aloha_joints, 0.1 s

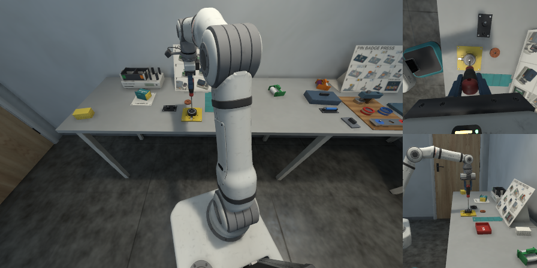R joints 1 22 79 0 78 99, 621 -9 209, 2 0 -100, 98 -18 2, 31. Torso joints 339. Base. Camera -3 127 567, 62 -19 -76, -30 -95 0
[0.017, 0.385, 1.380, 0.002, 1.355, 1.736, 0.28, 0.339, 0.000, 0.000, 0.000]

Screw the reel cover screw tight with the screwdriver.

[0.017, 0.390, 1.372, 0.004, 1.362, 1.213, 0.00, 0.339, 0.000, 0.000, 0.000]
